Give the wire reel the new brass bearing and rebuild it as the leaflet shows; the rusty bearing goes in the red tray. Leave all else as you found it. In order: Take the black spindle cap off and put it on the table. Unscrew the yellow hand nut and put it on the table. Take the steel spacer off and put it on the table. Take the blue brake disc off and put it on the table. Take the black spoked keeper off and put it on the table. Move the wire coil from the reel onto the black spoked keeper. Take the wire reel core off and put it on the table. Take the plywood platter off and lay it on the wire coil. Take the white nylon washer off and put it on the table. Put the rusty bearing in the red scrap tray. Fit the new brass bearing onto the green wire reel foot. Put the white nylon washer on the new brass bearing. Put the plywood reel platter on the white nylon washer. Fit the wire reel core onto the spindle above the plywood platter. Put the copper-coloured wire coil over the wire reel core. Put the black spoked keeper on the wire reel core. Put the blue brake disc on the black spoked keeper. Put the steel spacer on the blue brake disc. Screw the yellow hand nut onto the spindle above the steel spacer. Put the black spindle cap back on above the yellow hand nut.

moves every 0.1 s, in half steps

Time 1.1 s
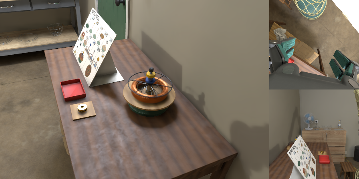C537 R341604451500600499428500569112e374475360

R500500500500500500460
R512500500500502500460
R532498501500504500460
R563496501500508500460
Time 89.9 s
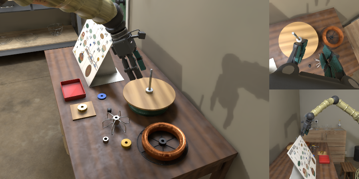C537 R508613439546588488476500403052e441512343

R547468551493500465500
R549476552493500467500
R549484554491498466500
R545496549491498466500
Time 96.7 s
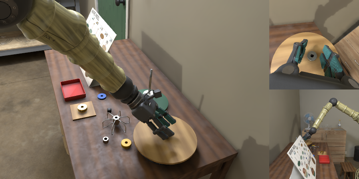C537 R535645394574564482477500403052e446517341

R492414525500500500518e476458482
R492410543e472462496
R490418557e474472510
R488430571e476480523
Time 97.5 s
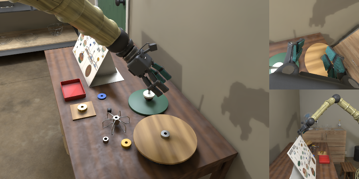C537 R530615421574564482476500403070e436508348

R484464595e484516554
R484472595e485522558
R482482596e485528562
R482494594e486534565
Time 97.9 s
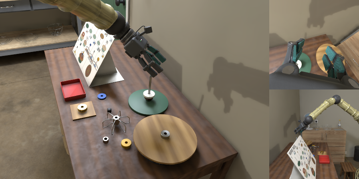C537 R526608442574565482476499403070e432513361

R484506583e489538559
R490518553
R497522522
R499514504
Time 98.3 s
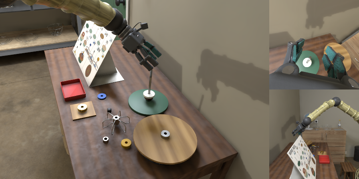C537 R523612455574564481476499403070e431520370

hold
hold
hold
hold
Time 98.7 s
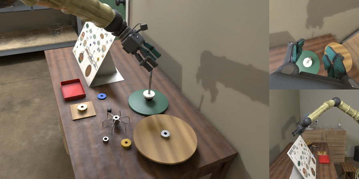C537 R523612455574564482477500403070e431520371

R498514500
R498532502
R498554502
R500568502e510534516
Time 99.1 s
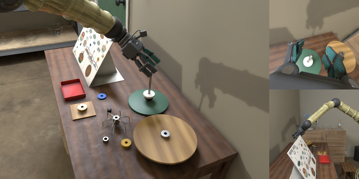C537 R523621455574564482476500403070e431523373

R498574502e512538516
R498574500e510538518
R498574500e509540520
R498572502
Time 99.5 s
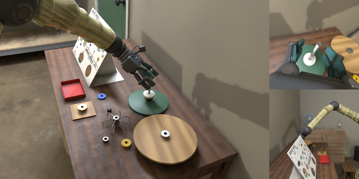C537 R523638455574564482476500403070e434532377

R500564502
R500552500
R498536498
R498522500
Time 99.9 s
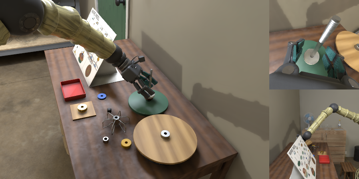C537 R523648455575564482476500403070e434539380

hold
R500502500
R500498500500500500475
hold
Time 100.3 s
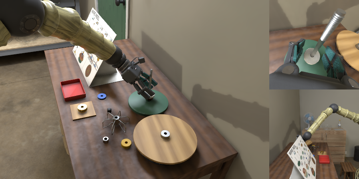C537 R523649455574564482476500403058e434540381

hold
hold
hold
hold
R498480500e504490488
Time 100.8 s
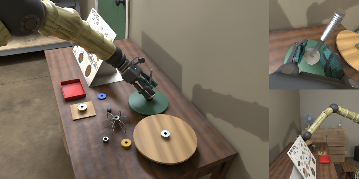C537 R523649455574564482476500403053e434540381

R500456500
R500430500
R500412500
R498404500e492448473
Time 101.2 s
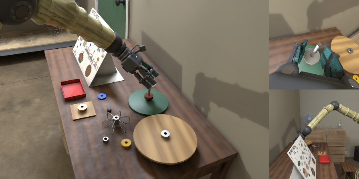C537 R523632455575564482477500403053e433532377

R500402498e494452471
R500404498e490454474
R494408501500500500500e485454478
R466428509500494500500e479450481
